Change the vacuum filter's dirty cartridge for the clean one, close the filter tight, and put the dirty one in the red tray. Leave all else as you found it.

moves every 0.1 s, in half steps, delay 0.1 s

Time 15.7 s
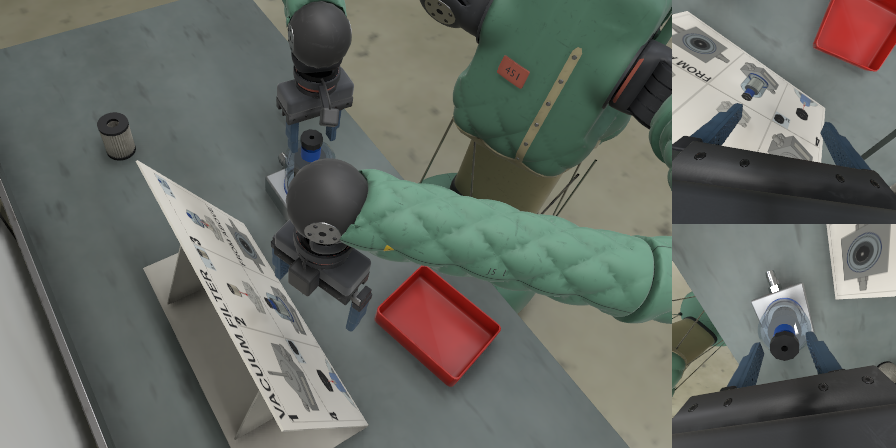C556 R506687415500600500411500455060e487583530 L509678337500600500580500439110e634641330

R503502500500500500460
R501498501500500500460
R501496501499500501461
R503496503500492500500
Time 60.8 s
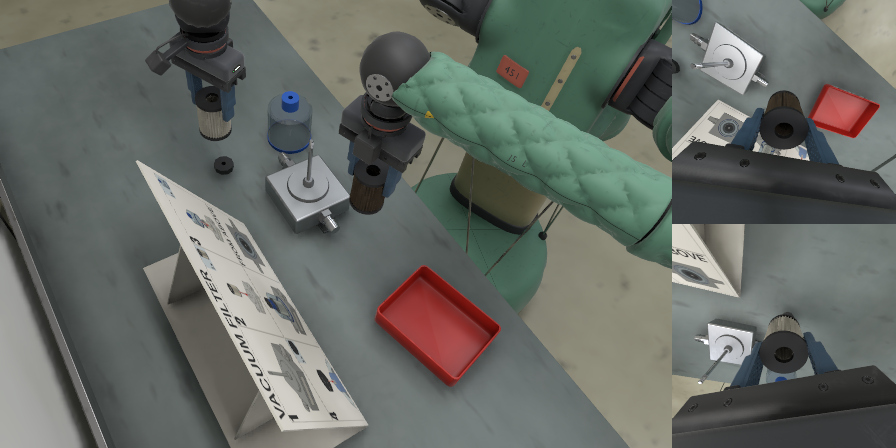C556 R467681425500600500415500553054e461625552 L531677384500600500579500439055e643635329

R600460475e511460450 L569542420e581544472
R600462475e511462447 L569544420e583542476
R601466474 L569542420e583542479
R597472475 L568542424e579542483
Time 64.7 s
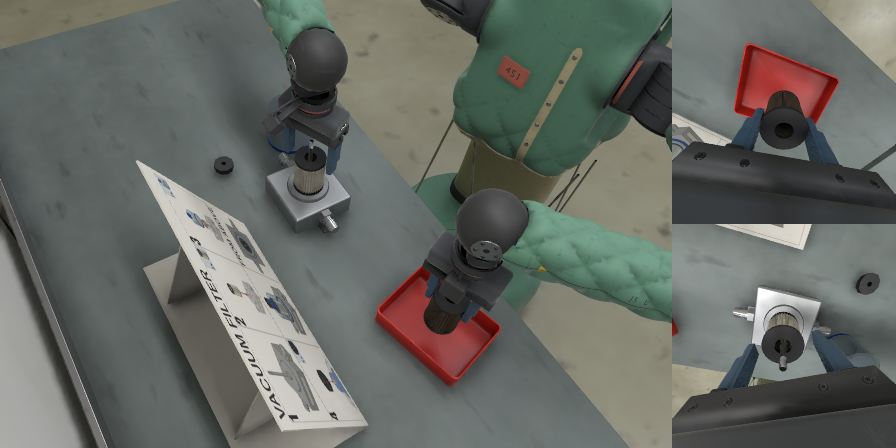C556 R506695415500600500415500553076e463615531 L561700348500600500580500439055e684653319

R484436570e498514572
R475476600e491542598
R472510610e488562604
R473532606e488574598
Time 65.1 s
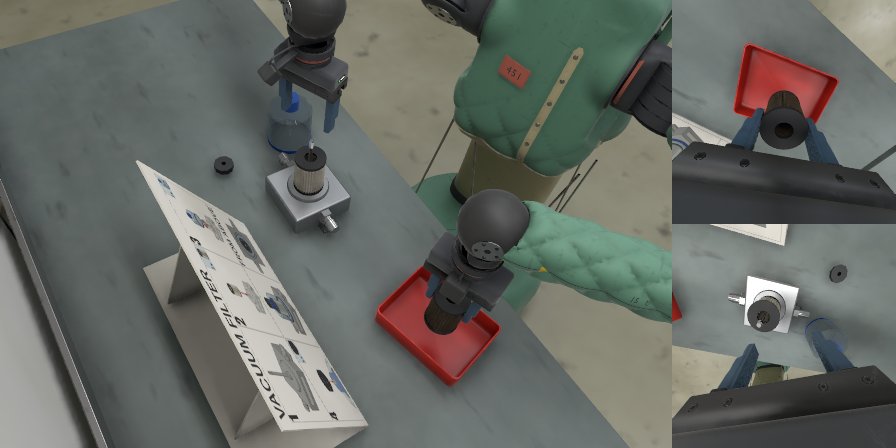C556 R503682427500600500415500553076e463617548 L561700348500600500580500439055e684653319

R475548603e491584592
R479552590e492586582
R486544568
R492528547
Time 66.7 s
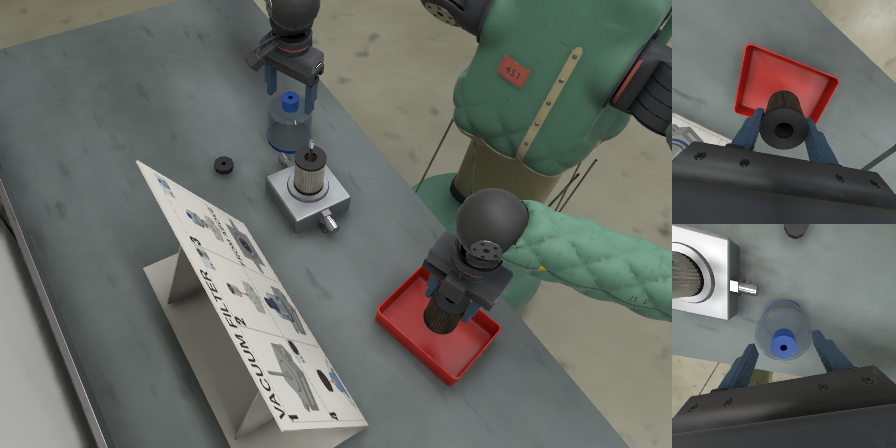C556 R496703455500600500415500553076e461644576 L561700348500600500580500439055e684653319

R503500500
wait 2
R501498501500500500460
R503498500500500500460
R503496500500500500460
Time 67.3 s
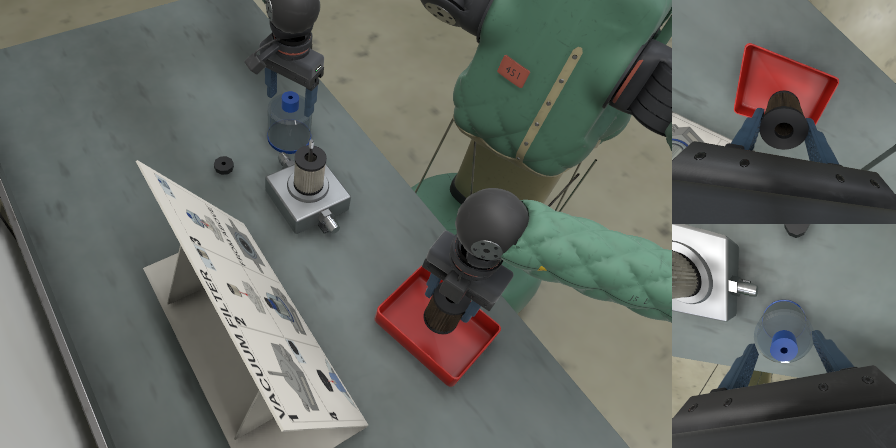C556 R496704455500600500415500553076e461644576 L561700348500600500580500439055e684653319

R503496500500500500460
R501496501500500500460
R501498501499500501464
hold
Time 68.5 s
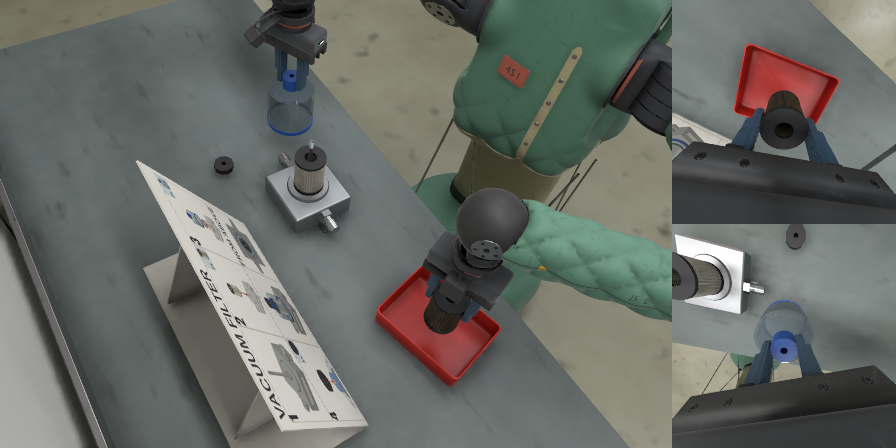C556 R497684452500600499415500553031e463633572 L561700348500600500580500439055e684653319

R519410436
R520414431500500500500
R521416427e514424415
R524428421e514432409
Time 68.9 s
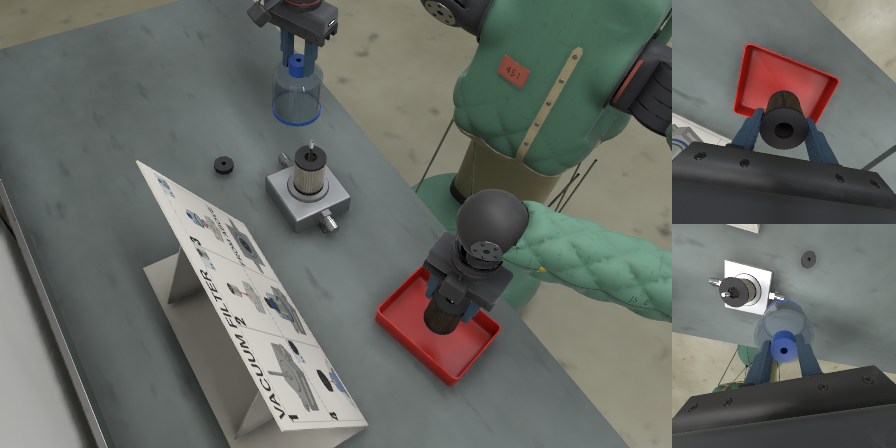C556 R500666438500600500415500553031e467616558 L561700348500600500580500439055e683653319

R527442413e516434400
R526476410e513448398
R525520417
R518562440
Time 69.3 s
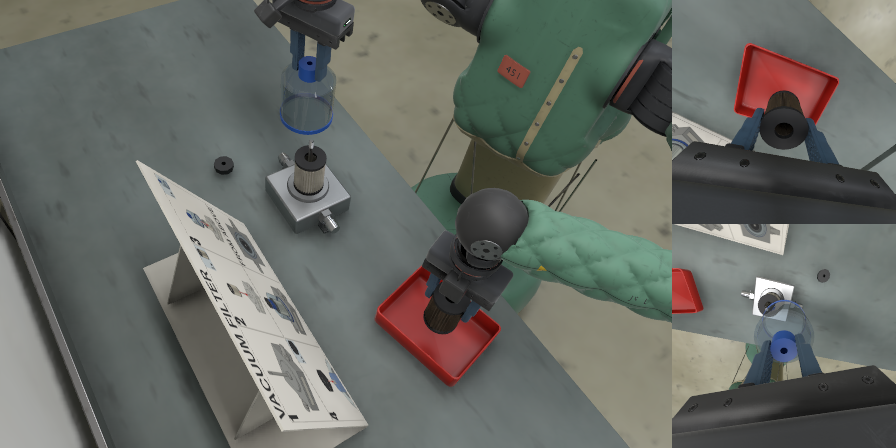C556 R504657423500600500415500553031e469606544 L561700348500600500580500439055e683653319

R509588473
R503590497
R500576506
R502550504
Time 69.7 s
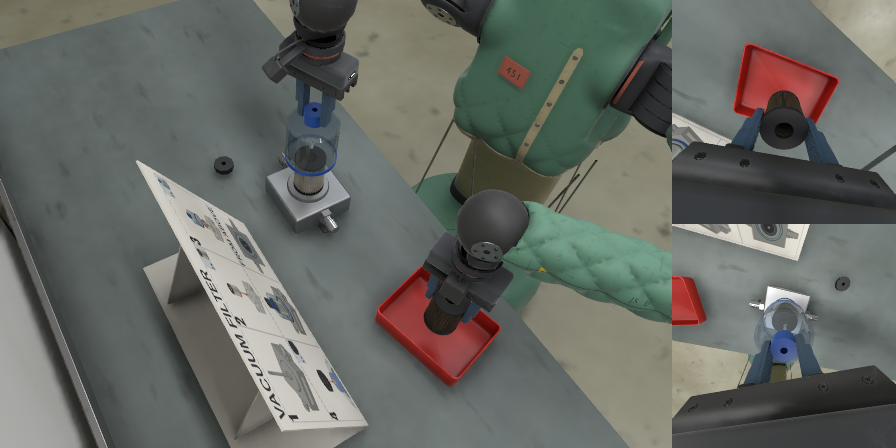C556 R506675414500600500415500553031e467608534 L561700348500600500580500439055e684653319

R501524501
R503506500
hold
hold
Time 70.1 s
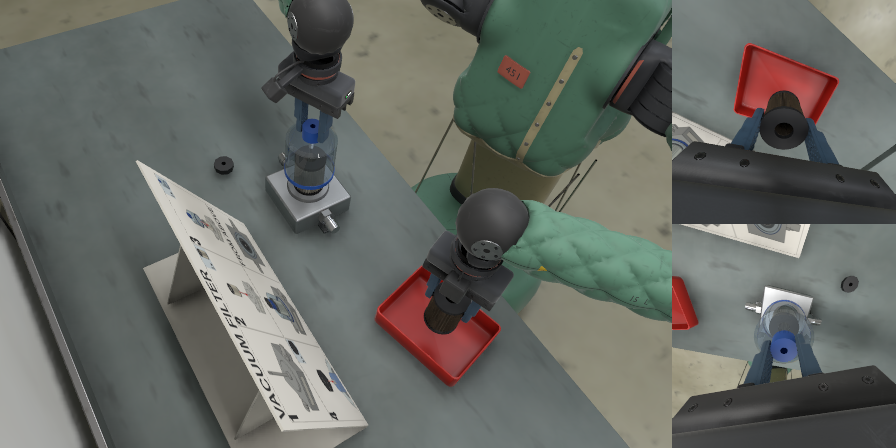C556 R506681414500600500415500553031e466609534 L561700348500600500580500439055e684653319

R501498501
hold
hold
R501498501
R501500501
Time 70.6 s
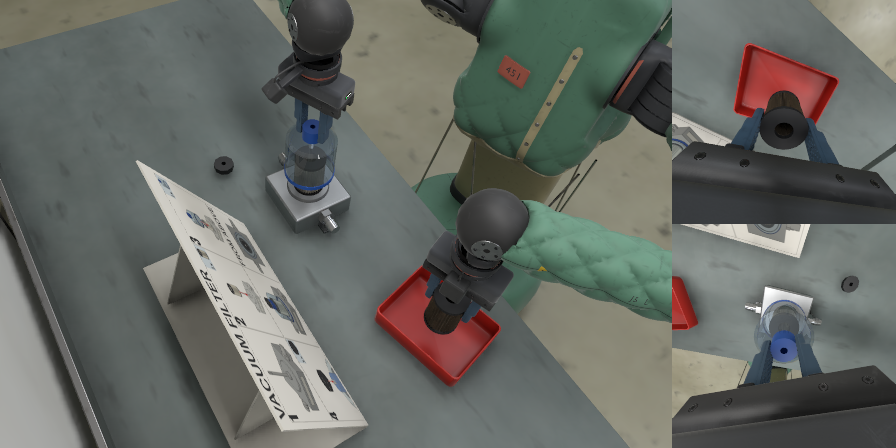C556 R506681414500600500415500553031e466609533 L561700348500600500580500439055e684653319

R501504501
R501508501e492512485
R503510503
R503510503
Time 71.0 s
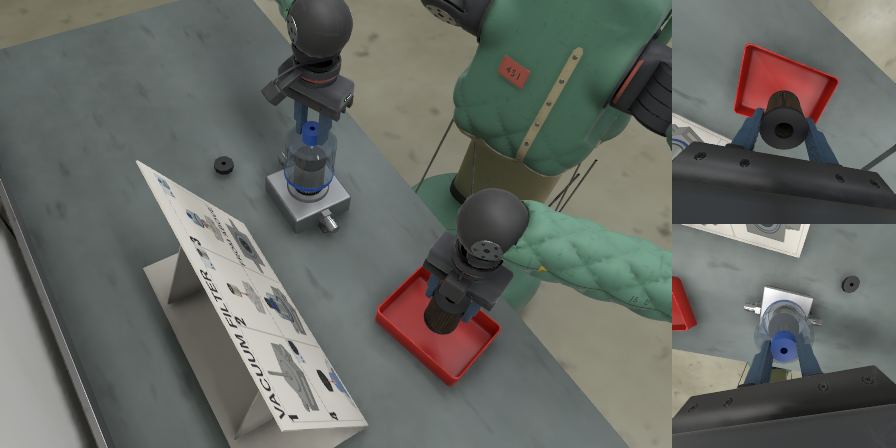C556 R506682414500600500415500553031e466610533 L561700348500600500580500439055e684653319

hold
R503498500
R503496500
hold
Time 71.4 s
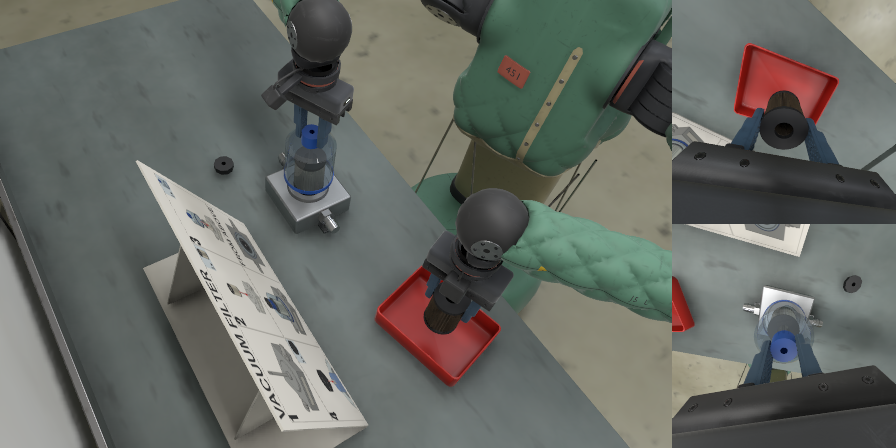C556 R506684414500600500415500553031e465611533 L561700348500600500580500439055e684653319

R501500501
R501516501
R504532501
R504536501
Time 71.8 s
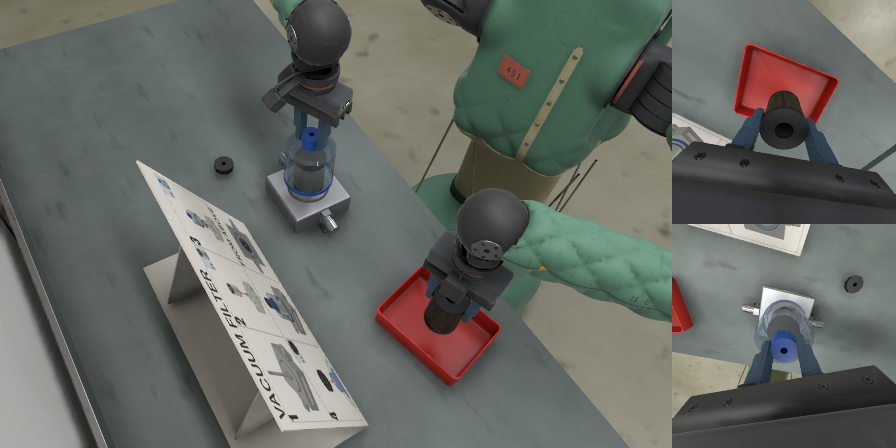C556 R506687414500600500415500553031e465611533 L561700348500600500580500439055e684653319

R501528501
R501516501
hold
R501498501
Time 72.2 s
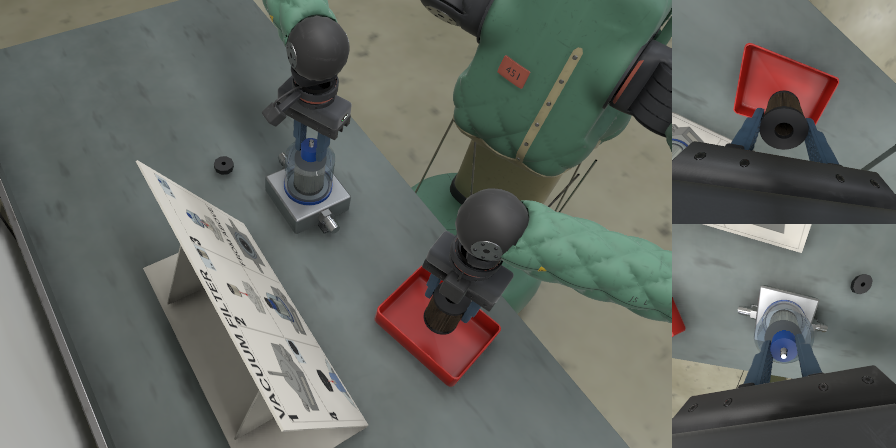C556 R506692415500600500415500553031e464613532 L561700348500600500580500439055e684653319

hold
hold
R501500501500500500523
hold
hold
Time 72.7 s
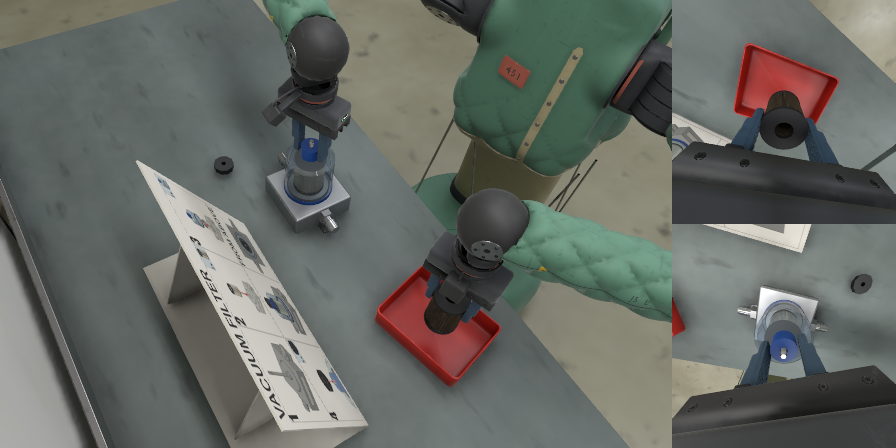C556 R506693415500600500415500553054e464613531 L561700348500600500580500439055e684653319

hold
R501484501500500500521
R501460501
R482444508
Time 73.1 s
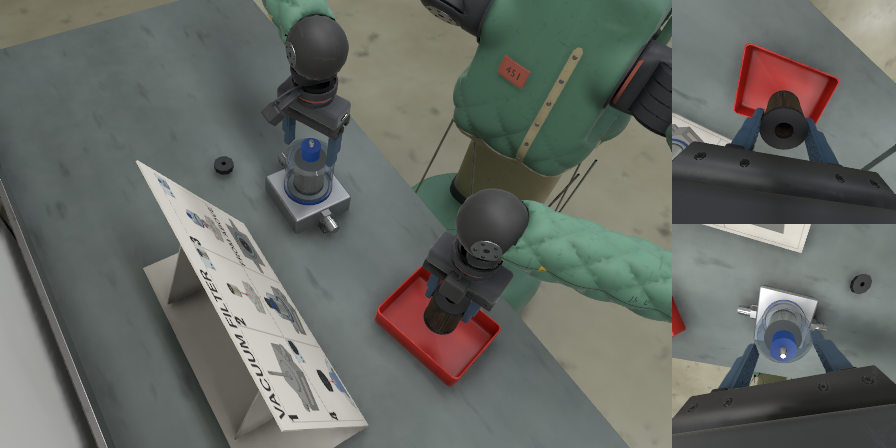C556 R506690415501600500415500553075e464612532 L561700348500600500580500439055e684653319

R451440520e497510533
R421460533e489530547
R407492539e482544549
R404526539e479552543
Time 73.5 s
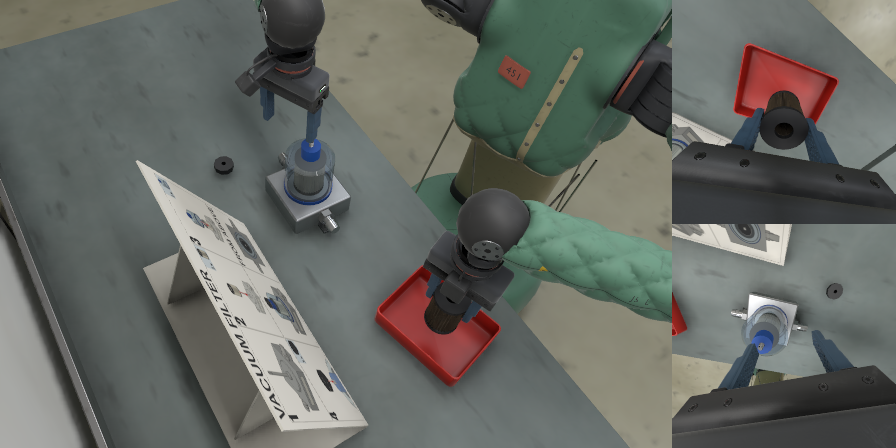C556 R494682419501600500415501553075e464614540 L561700348500600500580500439055e684653319

R411554534e479554535
R423574533e481554523
R433582528500500503500e481554518
R441586525
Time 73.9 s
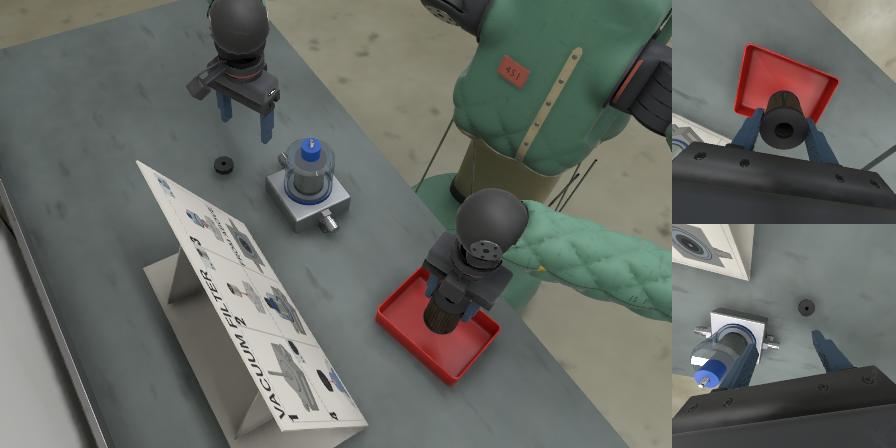C556 R476694426501600500415501553075e460626550 L561700348500600500580500439055e684653319

R448592523
R460586517
R478570509
R490550505
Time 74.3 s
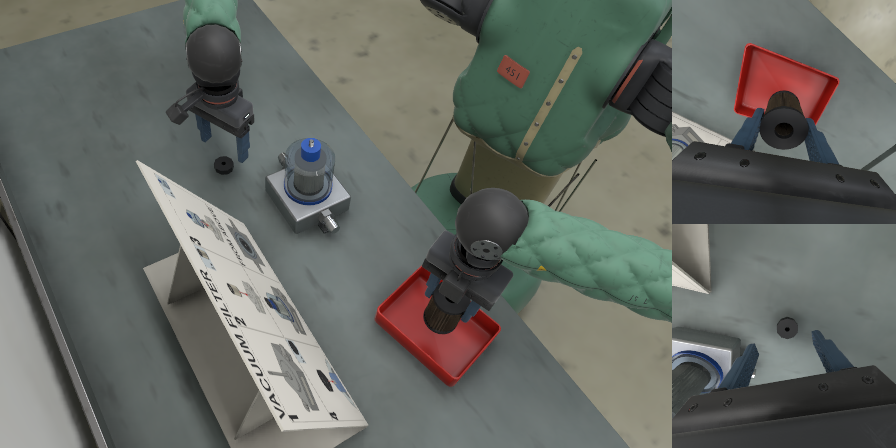C556 R465715430500600500415500553075e457636555 L561700348500600500580500439055e684653319

R500524503
R503506500
hold
hold
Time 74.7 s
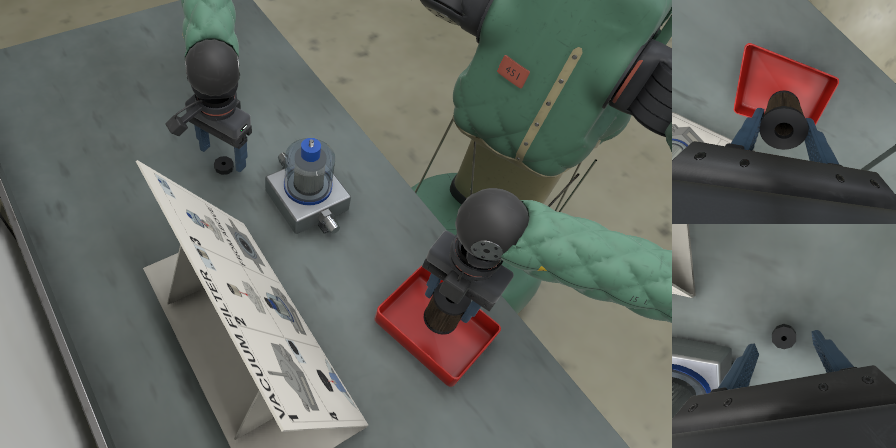C556 R465718430500600500415500553075e456637554 L561700348500600500580500439055e684653319

R501510501e494510486
R501524501
R501532501
R503528500
R503518500
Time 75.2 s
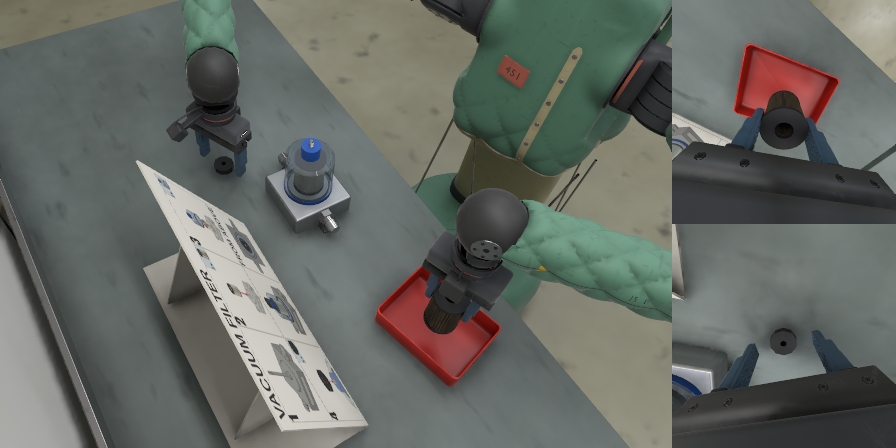C556 R465724430500600500415500553075e455640553 L561700348500600500580500439055e684653319

R503508500
hold
hold
hold
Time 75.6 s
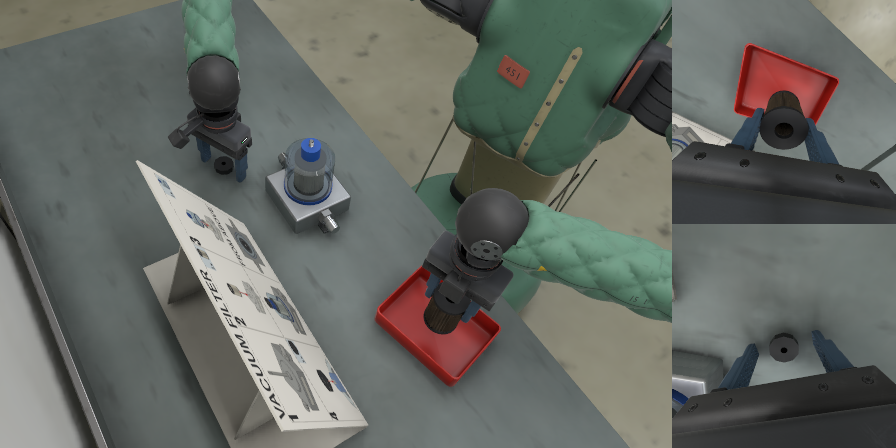C556 R465726430500600500415500553075e455640553 L561700348500600500580500439055e684653319

R503496500500500500460
R503496500500500500460
R501496501500500500460
R501496501500500500460
R503496503500500500460
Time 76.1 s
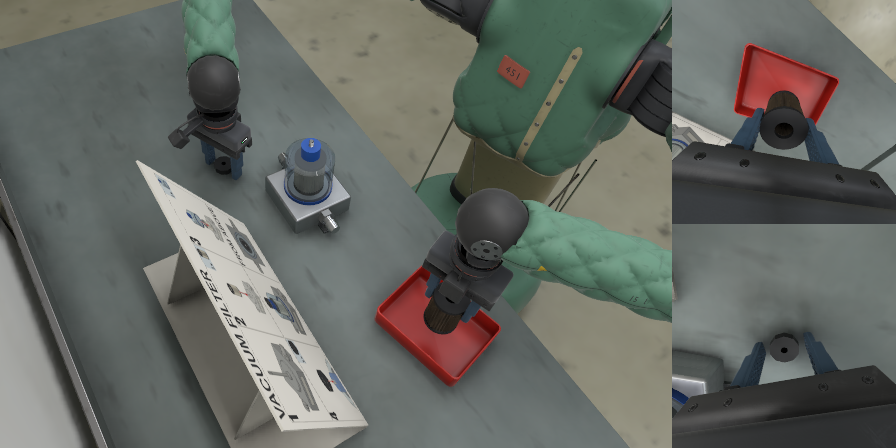C556 R465726430500600500415500553043e455640553 L561700348500600500580500439055e684653319

R504496501500500500490
R503496500500500500490
R503496500500500500490
R501484501
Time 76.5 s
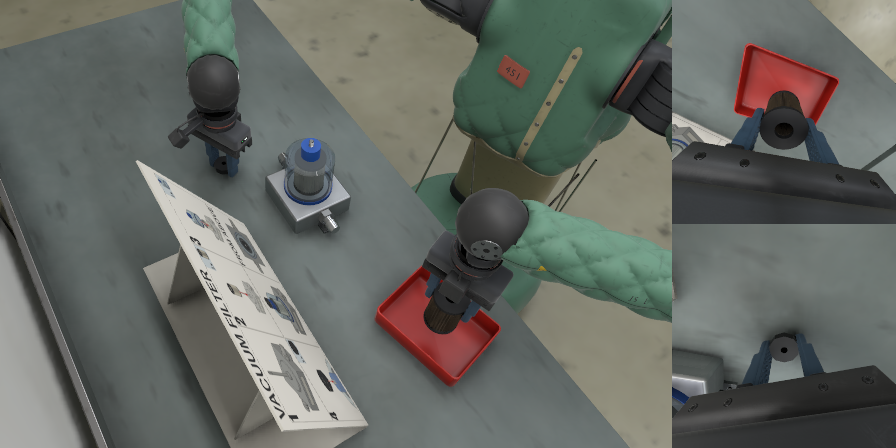C556 R465726430501600500415501553034e455640553 L561700348500600500580500439055e684653319

R501460501
R510430498501498501500
R524406492501492501500e507470487
R542396484500484500500e508464480
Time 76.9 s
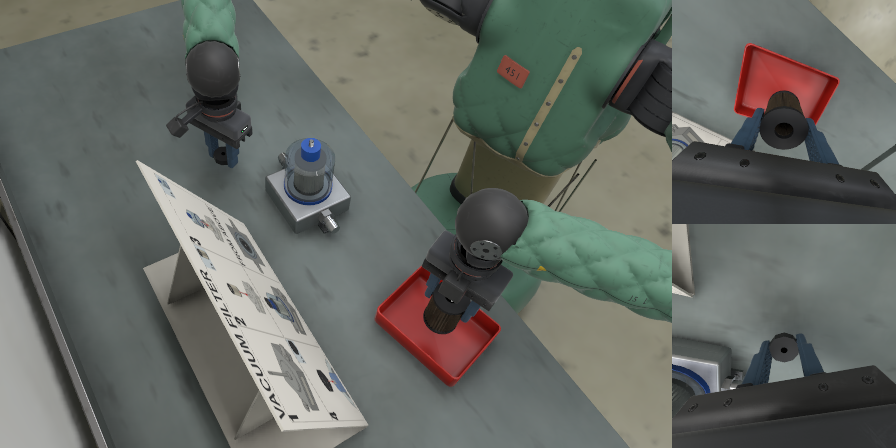C556 R466717430500600500415500552034e456637554 L561700348500600500580500439055e684653319

R557398480500478500500e509458470
R570402475500472500500e511450461
R571408473500472500500e513450457
R574410473500472500500e514450453
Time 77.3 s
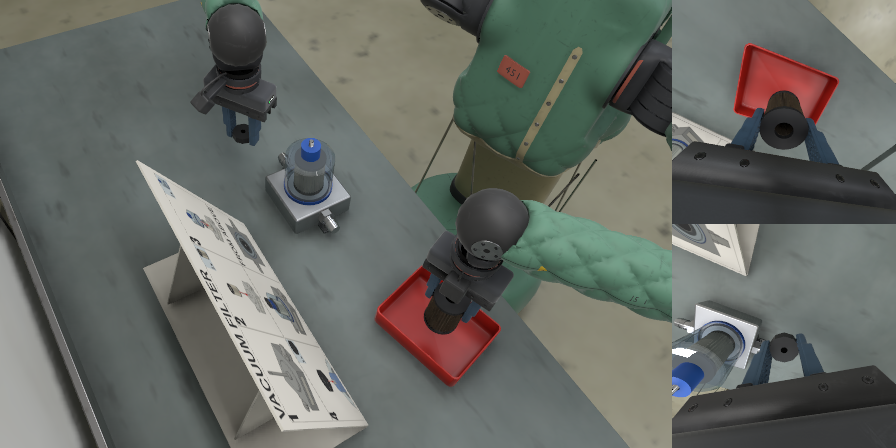C556 R479694425500600500406500535034e459626549 L561700348500600500580500439055e684653319

R578412472500472500500e514450450
R585430470501474499500e513452441
R596448464501474499500e514454432
R591476467500476500500
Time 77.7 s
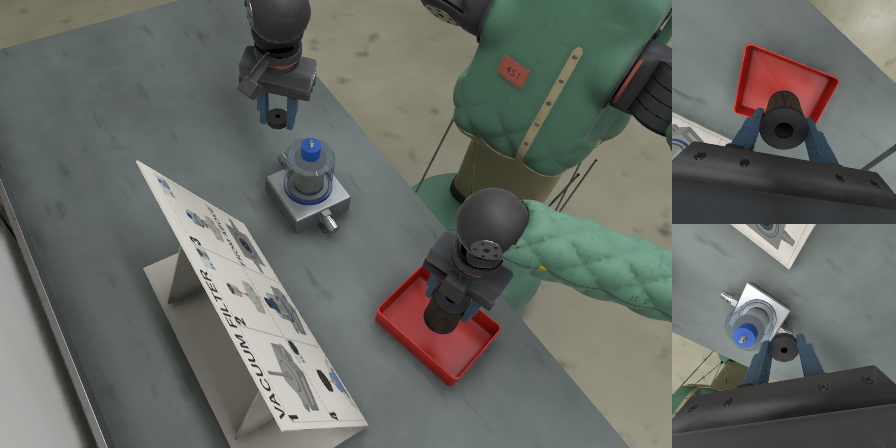C556 R494681419500600500402500519034e462618543 L561700348500600500580500439055e684653319

R570506475500484500500
R541520486499492499500
R518518495499496499500
hold
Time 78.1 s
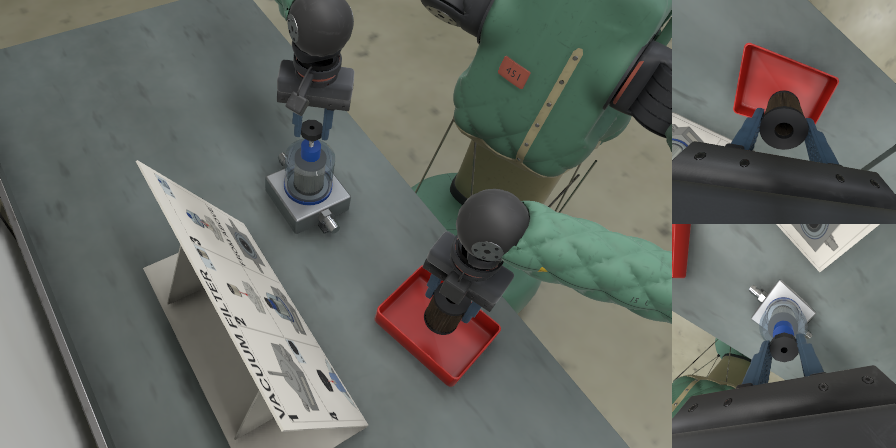C556 R506682414500600500400500508034e464613533 L561700348500600500580500439055e683653319

hold
hold
hold
R501500499
R501502499
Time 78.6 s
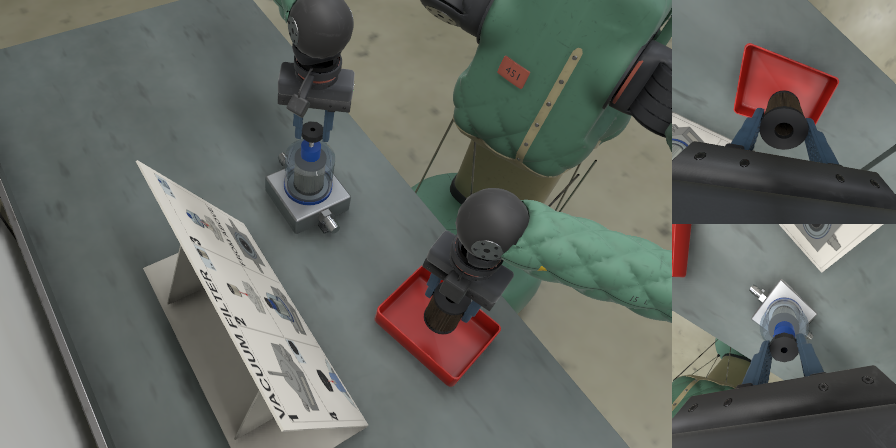C556 R506682414500600500400500508034e464613533 L561700348500600500580500439055e684653319

R503508500
R501510501
R501512501
R501510501
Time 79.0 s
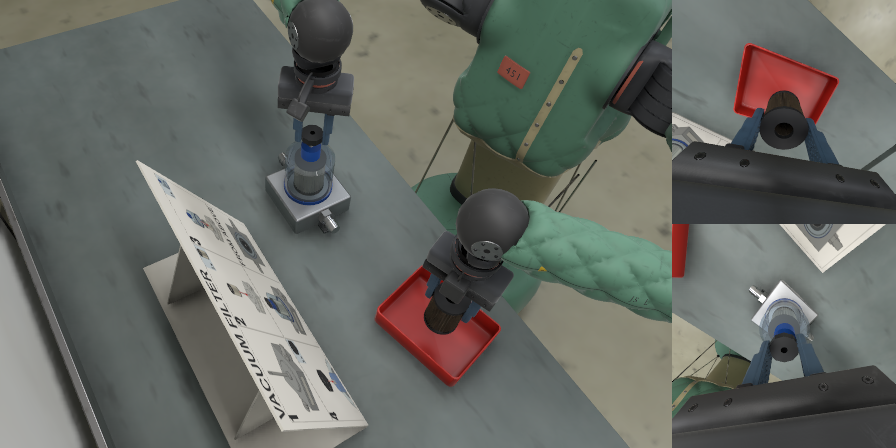C556 R506685414500600500400500508034e463614532 L561700348500600500580500439055e684653319

R503506500
R501502501
hold
hold
R501502501500546500500
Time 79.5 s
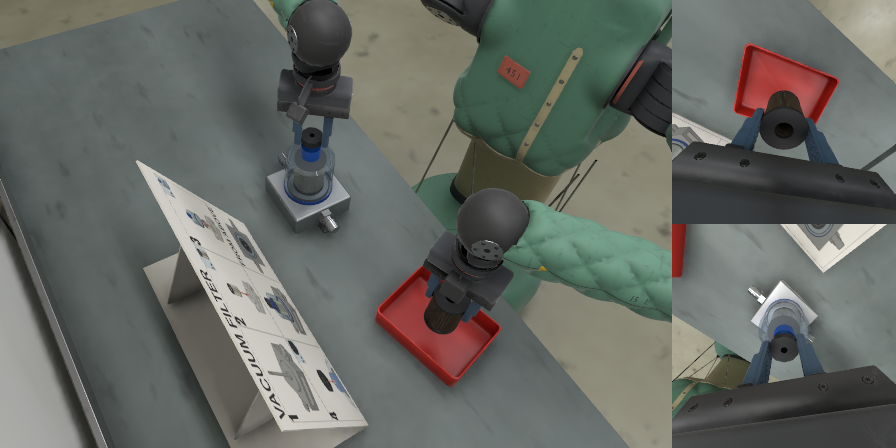C556 R506686414500600500400500508034e463614532 L561700348500600500580500439055e683653319

R501502501500594500500e512476487
R501502501500616500500
R503502500500616500500
R503502500500618500500
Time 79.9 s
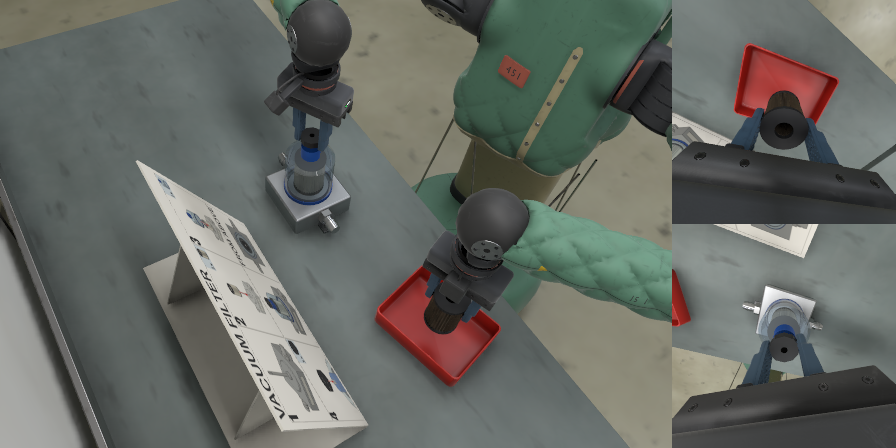C556 R506686414500600500417500556034e466609533 L561700348500600500580500439055e683653319

R504502501500618500500
R504502501500616500500e528460485
R503502500500618500500
R504502498500618500500
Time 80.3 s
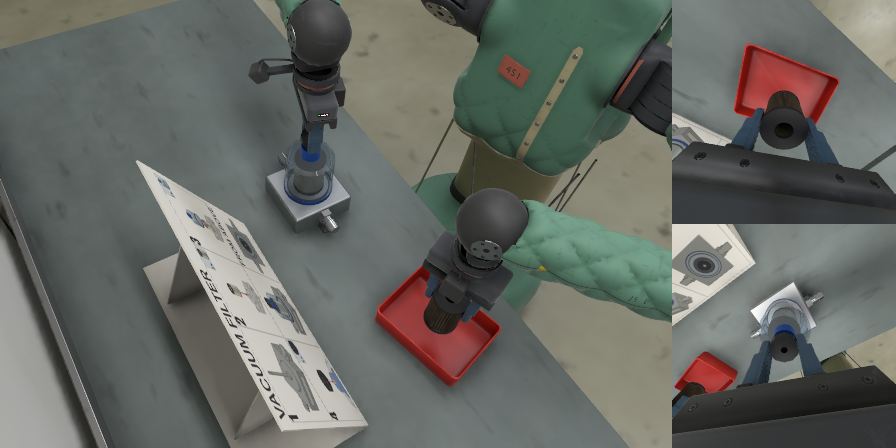C556 R506686414500600500486500599034e472600533 L561700348500600500580500439055e683653319

R504502498500620500500
R504502498500618500500
R504504498500620500500
R504504498500620500500
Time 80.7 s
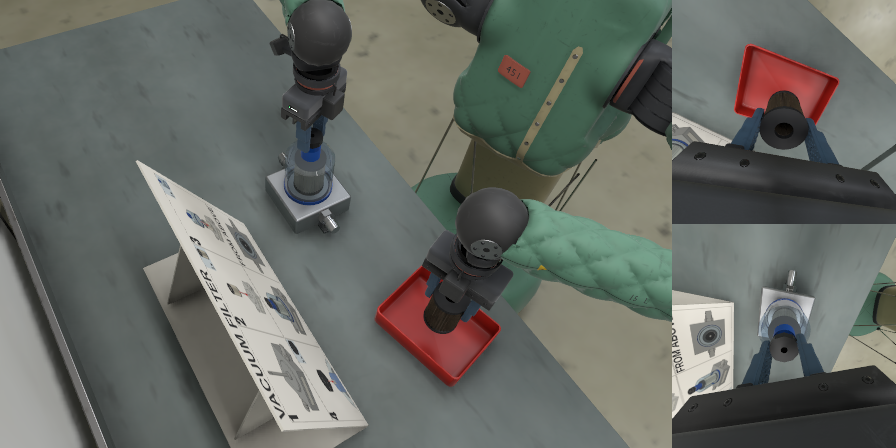C556 R506686415500600500572500569034e484586531 L561700348500600500580500439055e683653319

R503504497500618500500
R503504497500616500500
R503502497500618500500e532472472
R503502497500618500500e505496480
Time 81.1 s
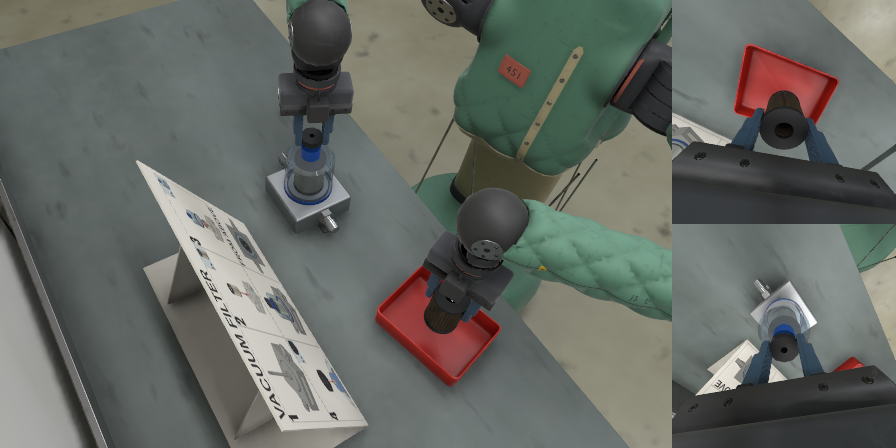C556 R506686415500600500600500503034e493576528 L561700348500600500580500439055e683653319

R501502499500620500500e494506483
R500502497499618501500e495504482
R500502497499618501500e495504482
R500502497499616501500e495504482
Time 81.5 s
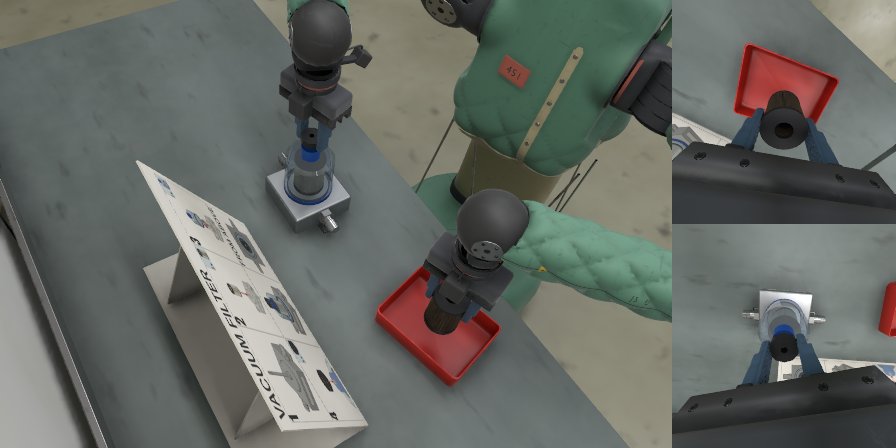C556 R506686415500600500561500421034e495575528 L561700348500600500580500439055e683653319

R500504497499620501500e495504482
R500504497500618500500e495504482
R501504499500618500500e495504482
R500504500500618500500e494504483
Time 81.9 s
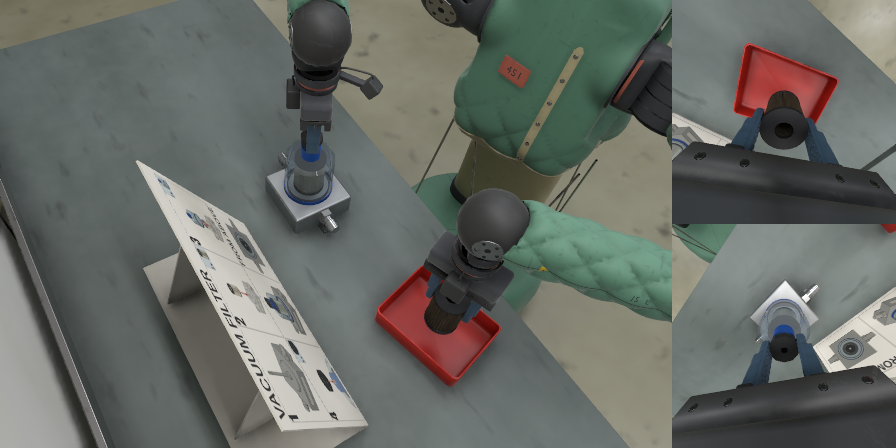C556 R506686414500600500493500400034e495575528 L561700348500600500580500439055e683653319

R500504500500610500500e492506485
R500502500500570500500e494506483
R500502500500530500500
hold
